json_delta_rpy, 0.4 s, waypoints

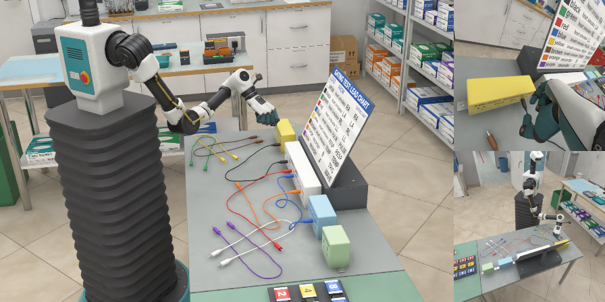R 463 -417 102, 10 -1 -100, -4 -100 1, 11, tips 17 29 106, 17 66 108, 6 43 74, -10 40 66, -21 39 60. Base. Camera -1183 -1516 969, 70 56 -44, 60 -80 -6

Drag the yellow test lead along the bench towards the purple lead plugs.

{"arm": {"position": {"x": -7.6, "y": 19.0, "z": -11.8}, "rotation": {"roll": 0.2, "pitch": 0.4, "yaw": 29.2}, "grip": 0.08, "thumb": {"thumb_x": 0.3, "thumb_y": 2.4, "thumb_z": -1.3}, "index": {"index_x": 0.6, "index_y": -5.2, "index_z": -1.4}, "middle": {"middle_x": 0.0, "middle_y": 0.5, "middle_z": -0.4}, "little": {"little_x": 0.3, "little_y": 0.0, "little_z": 0.2}}, "base": {"forward": -0.2, "left": -0.2, "turn_left": 0.0}}
